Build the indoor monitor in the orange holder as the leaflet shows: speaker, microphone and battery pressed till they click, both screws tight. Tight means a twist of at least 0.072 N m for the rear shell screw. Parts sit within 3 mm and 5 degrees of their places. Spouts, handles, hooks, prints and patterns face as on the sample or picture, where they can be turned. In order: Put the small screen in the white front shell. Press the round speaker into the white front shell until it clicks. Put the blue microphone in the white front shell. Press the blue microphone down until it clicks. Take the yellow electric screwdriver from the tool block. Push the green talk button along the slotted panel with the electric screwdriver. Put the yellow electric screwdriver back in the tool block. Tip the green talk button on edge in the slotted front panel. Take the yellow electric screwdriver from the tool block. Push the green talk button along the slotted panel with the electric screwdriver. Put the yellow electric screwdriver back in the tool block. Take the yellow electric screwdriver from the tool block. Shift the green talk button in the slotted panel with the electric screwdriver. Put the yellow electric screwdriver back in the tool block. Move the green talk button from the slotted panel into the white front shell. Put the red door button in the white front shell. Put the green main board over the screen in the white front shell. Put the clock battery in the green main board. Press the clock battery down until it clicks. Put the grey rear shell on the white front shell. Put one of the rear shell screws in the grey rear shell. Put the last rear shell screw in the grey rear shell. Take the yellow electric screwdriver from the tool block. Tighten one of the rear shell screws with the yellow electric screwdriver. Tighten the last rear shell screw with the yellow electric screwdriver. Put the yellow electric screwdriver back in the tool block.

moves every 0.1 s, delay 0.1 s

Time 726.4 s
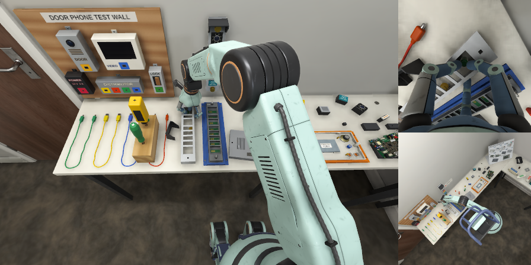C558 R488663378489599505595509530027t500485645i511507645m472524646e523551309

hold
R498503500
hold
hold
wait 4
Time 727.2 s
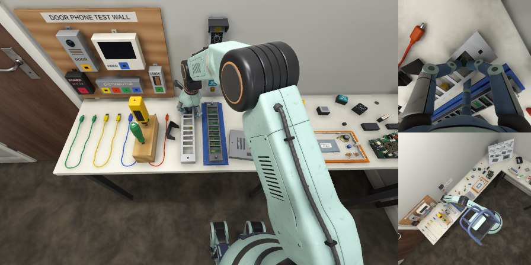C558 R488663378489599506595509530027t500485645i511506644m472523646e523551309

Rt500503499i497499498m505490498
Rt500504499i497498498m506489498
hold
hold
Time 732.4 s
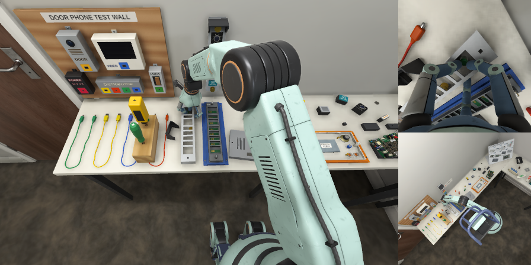C558 R488663378489599506595509529026t500485645i512506645m473523646e523551309

R498503499
hold
hold
Rt500502499i497498498m504490498
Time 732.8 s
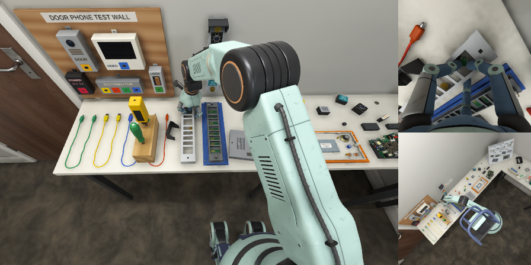C558 R488664378489599506595509529025t500486645i511506644m473523646e523551309

Rt500503499i496498498m505490498
hold
Ri496497498
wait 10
Ri497495498m505491498
hold
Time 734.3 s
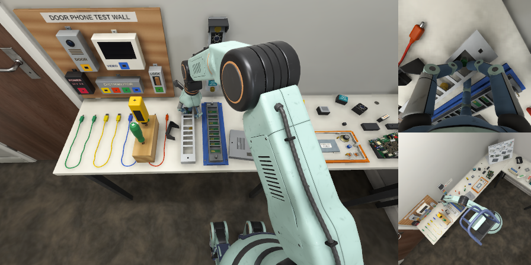C558 R488664378489599505595509529024t500487645i511507644m474522646e523551309

hold
hold
R498501500
hold
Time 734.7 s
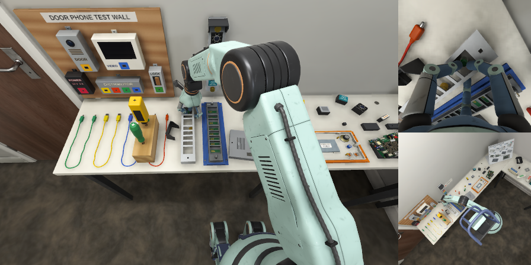C558 R488664378489599505595509529024t500486645i511506644m474522646e523551309

hold
R498501499
R498500499
hold
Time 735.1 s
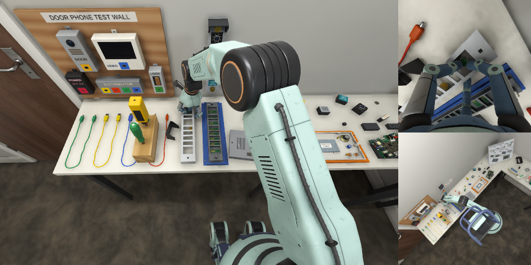C558 R488664378489599505595509529024t500486645i511506645m474522646e523551309

Ri496496497m505491499
R498500500
hold
hold
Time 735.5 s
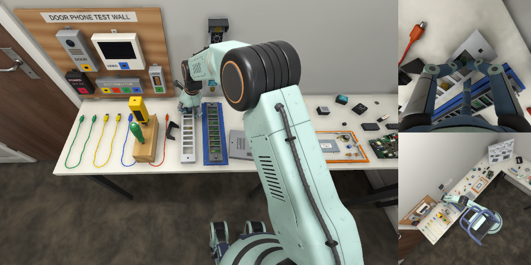C558 R488663378489599505595509529024t500486645i511506644m474522646e523551309

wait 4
Rt500501499i497497498m503492498
Ri498497499m502493499
Rt501500500i498498499
Ri499498499m501493499
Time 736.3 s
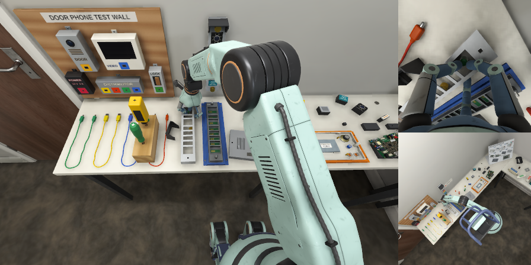C558 R488663378489599505595509529025t500486645i512506645m474523646e523551309

R498500499
Ri499499499m501494499
Rt500500501
hold
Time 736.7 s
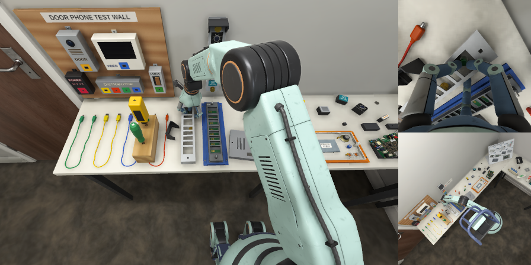C558 R488663378489599505595509529026t500485645i512505645m473523646e523551309

Rm501493500
R499499499i499500500
Rt500500499
R499499499
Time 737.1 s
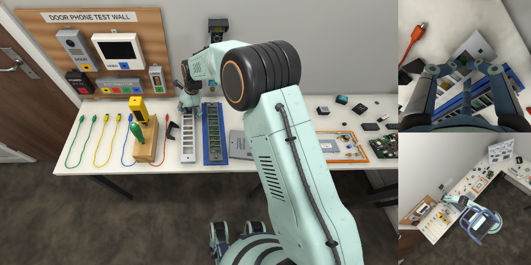C558 R488663378489599506595509529026t500485646i512506644m473523647e523550309

Ri500501500m501492498
Rm501492499
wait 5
R498499499
R498499500
R498499500
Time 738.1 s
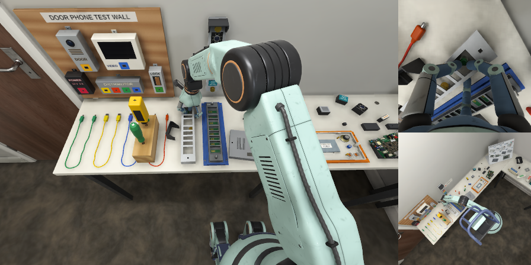C559 R488663378489599506595509529026t500485645i511506645m473523647e523550309

R497499500
R497499500501500499500
R497500500
hold
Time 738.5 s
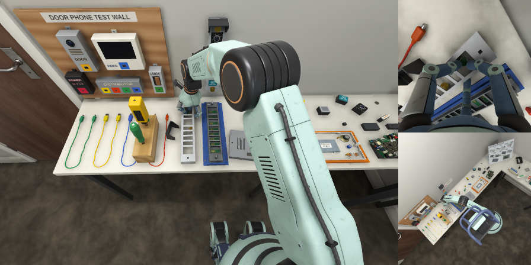C559 R488663378490599506595508530027t500485645i511506645m471524647e523550309

R497500500500501500500
hold
hold
hold
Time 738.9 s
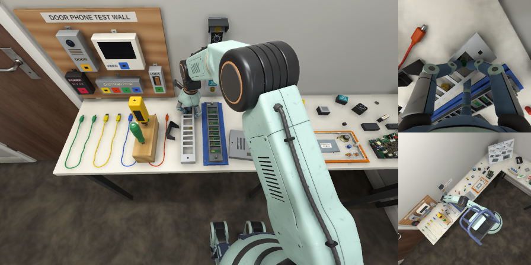C558 R487663378490599507595508529028t500485645i511506645m470525647e522551309

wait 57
R498500499
hold
R498501499
hold
R499502500
hold
hold
R499501500
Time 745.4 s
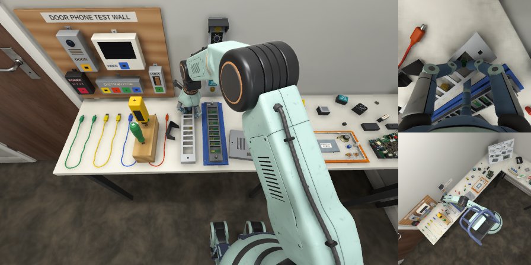C558 R488663378490599507595508529028t500485645i511506644m471524647e523551309

hold
R499502500
R499502501
hold
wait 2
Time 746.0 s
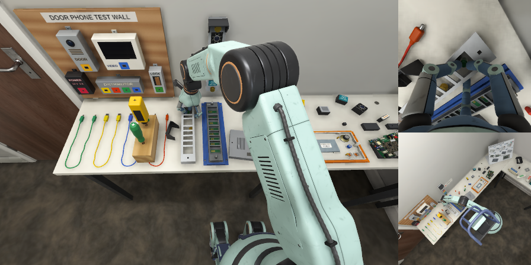C558 R488663379490599507595508529027t500485645i511506644m470523647e523551309

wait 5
R498502500
R498502499
hold
hold
hold
hold
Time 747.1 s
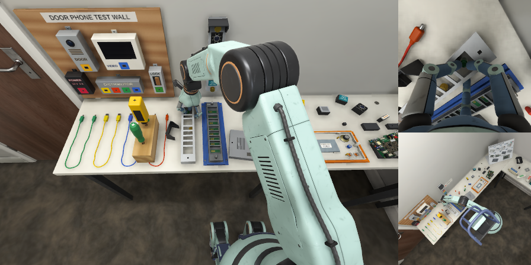C558 R488663378490599507595508529027t500485645i511506644m471523647e523551309

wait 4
R498502499
hold
R497502499
hold
hold
hold
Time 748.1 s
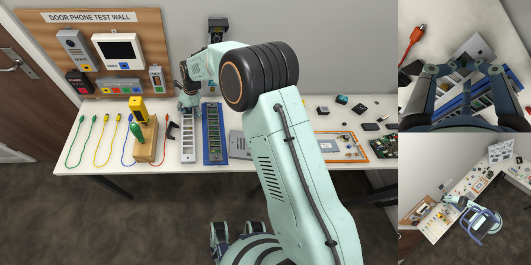C558 R488663378490599507595508529027t500485645i511506644m471524646e522551309

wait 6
R498501500
R498500500
hold
R498499499
hold
hold
hold
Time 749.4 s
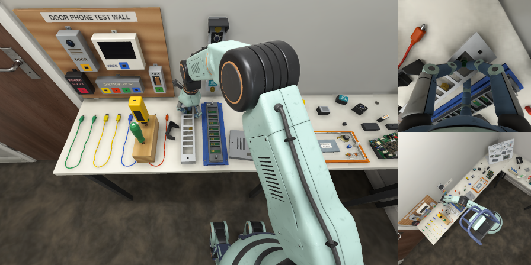C558 R488663378490599507595508529027t500485645i511506644m471524647e523550309

hold
hold
hold
Ri499500500m504490498
Rt500501500i498499500m505490498
Ri498499499
Rm505490498
R498499500
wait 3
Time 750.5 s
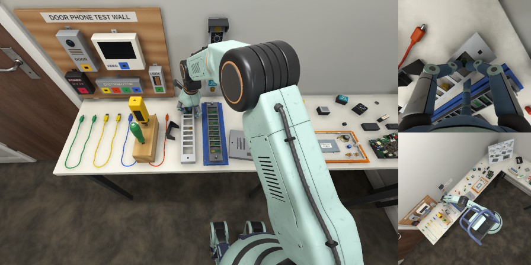C558 R488663378490599507595508529025t500486645i509505643m471524647e523550309

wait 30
Rt500502499i499499499m507489497
Ri498499499
hold
hold
hold
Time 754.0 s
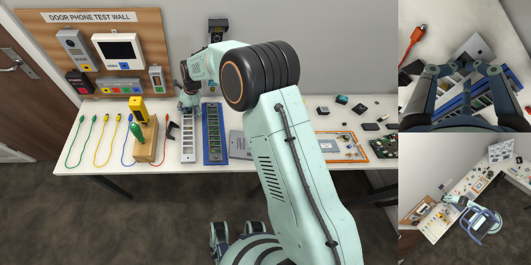C558 R488663378490599507595508529023t500488644i508505643m471524646e523550309

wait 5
Rt500499500i501500500m506489498
Ri502501501m505490498
Rt500499501m504490499
Rt500499501m504491499
Rt500499501i502501501
Rm504491498
Rt500499500
hold
hold
Rm503491498
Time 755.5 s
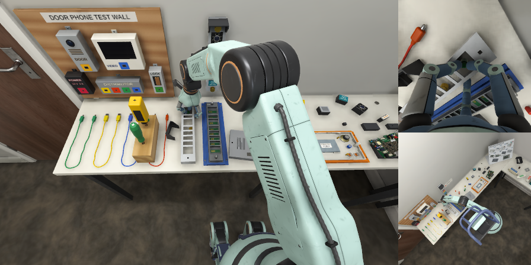C558 R488663378490599507595508529028t500485645i511506644m470524647e523550309

hold
Rm503491499
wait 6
R499500499501500499500
hold
R498499499500501500500
hold
hold
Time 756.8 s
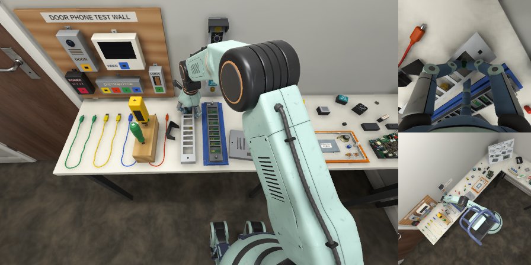C558 R488663378491599508595507529027t500485645i511506644m471524647e522550308

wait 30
R499500499
hold
R499500499
R499500499
R499501499
R499501499
R499501499
hold
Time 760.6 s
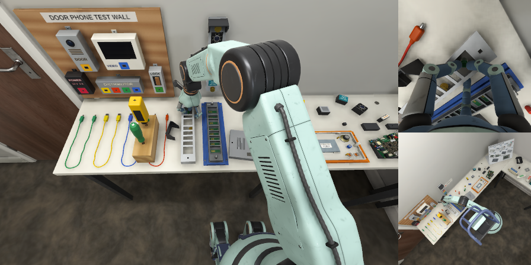C558 R488663378491599507595507529026t500485645i511506644m472523646e523550308

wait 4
Rt500501500i499500500m503491499
Rt500502499i498499499m504491498
Rm505491498
hold
hold
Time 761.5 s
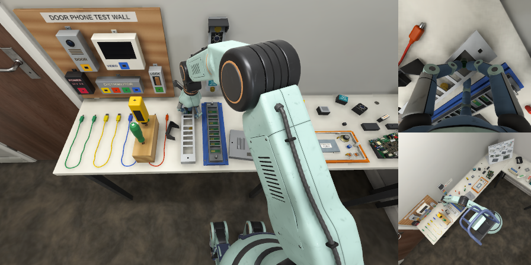C558 R488663378491599507595507529024t500486645i510506644m473523646e523550308

hold
hold
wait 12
R497500501
hold
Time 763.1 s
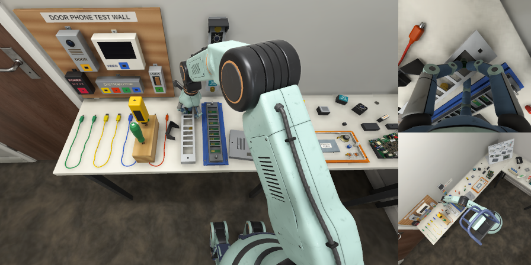C558 R488663378491599507595507529024t500486644i510506644m473523646e523550309

R496500501
R496500502
hold
R497500501
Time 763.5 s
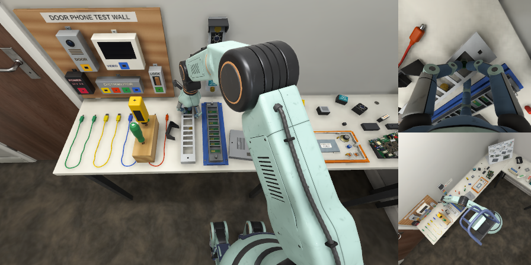C558 R488663378491599507595507529026t500487644i510506644m471524646e522551309

R497500501m506489498
R497501502
hold
R497500501
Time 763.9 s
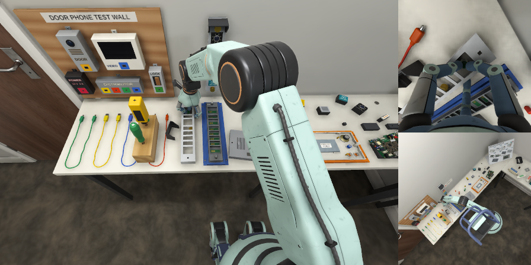C558 R487663379491599507595507529026t500487644i509506643m470524647e522551309

hold
hold
hold
Rt500499500i501500500m506490498
Rt500499501i501500501
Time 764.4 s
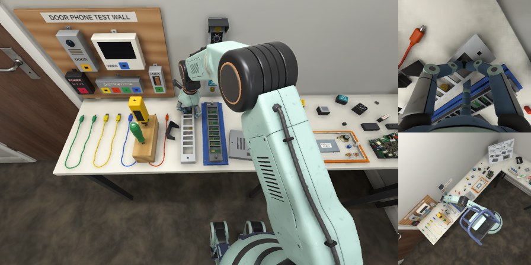C558 R487663379491599507595507529026t500487644i509506643m469524647e522551309

hold
R498500500i501501501m506490499
R498499500t500499500
R498499500m505490499
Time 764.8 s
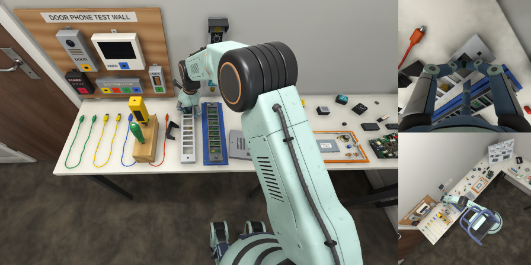C558 R487663379491599507595507529028t500486645i510506644m469524647e522551309

R498499500i501500500
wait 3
Rm505491498
hold
hold
R498499499501500499500
hold
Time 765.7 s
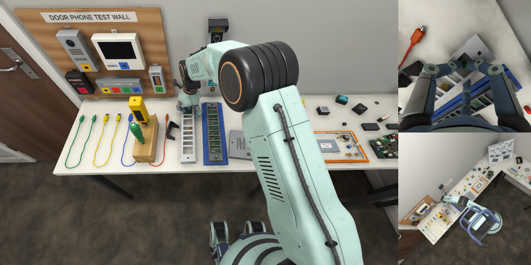C558 R487663379491599507595507529029t500485645i511506644m469525647e522551309

R498499499502501498500
R499500500502501498500
hold
hold
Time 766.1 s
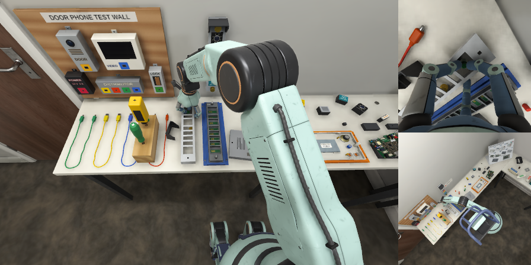C558 R488663379493599510596503529029t500485645i511506644m469524647e522550308

R498499499
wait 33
R499499499
R500500499
R500500498
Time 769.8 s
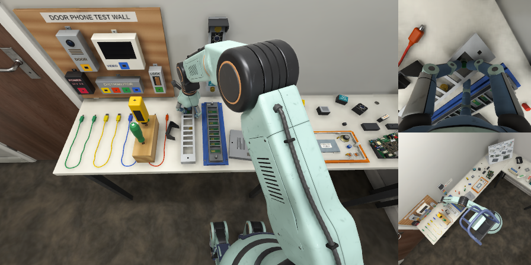C559 R488663378493599510596503529028t500485645i511506644m469524647e522549308

R500500498
hold
Rm503492499
R499501499
hold
R499501499
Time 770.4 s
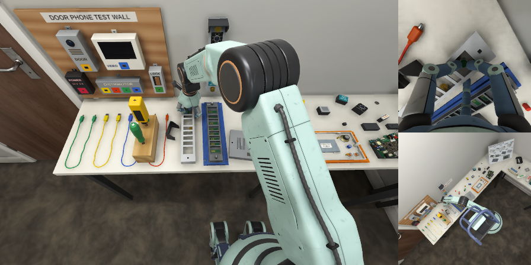C558 R488663378493599510596503529027t500485645i511506644m471523646e522549308

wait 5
Rt500501500i499500500m504492499
Rt500502499i498499499m505491498
hold
Ri498499499m505491498
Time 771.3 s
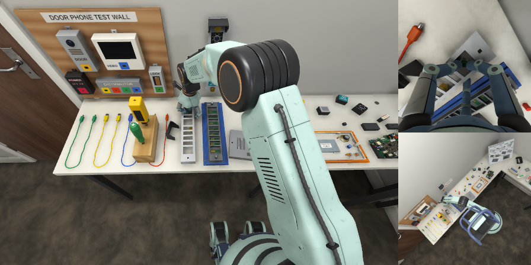C558 R488663378494599510596503529025t500486644i510506644m472522646e522549308

hold
hold
hold
hold
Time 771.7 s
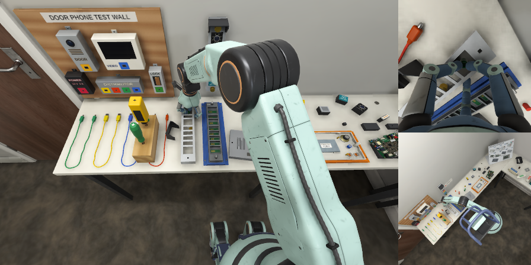C558 R488663378494599510596503529024t500486644i510506644m472522646e522549308

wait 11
R498501501
R497501501
hold
R497500501
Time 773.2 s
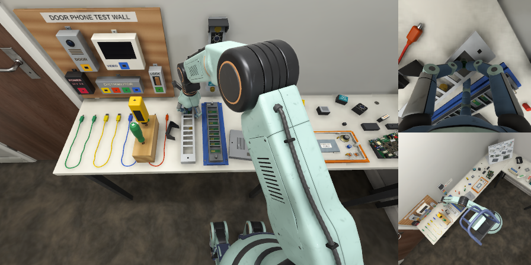C558 R488663378494599510596503529024t500487644i510506644m472523646e522550308

R497501502
R497501502
hold
R497501501
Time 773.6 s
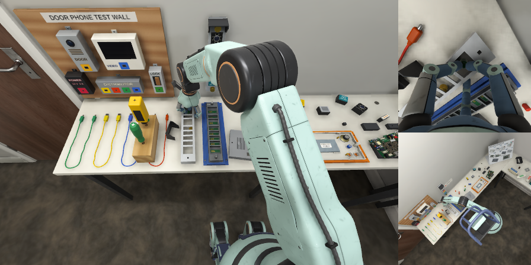C558 R488663379494599510596503529025t500487644i509506644m470523646e521550308

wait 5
R497501501
hold
hold
R497502501
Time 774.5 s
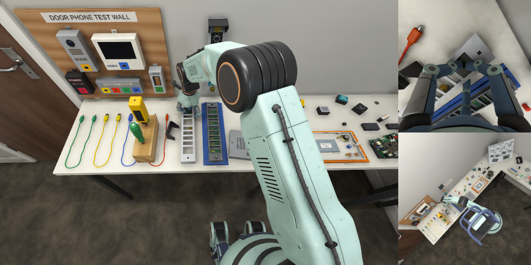C558 R488663379494599510596503529026t500487644i509506644m470523646e521550308

hold
hold
R498503501
hold
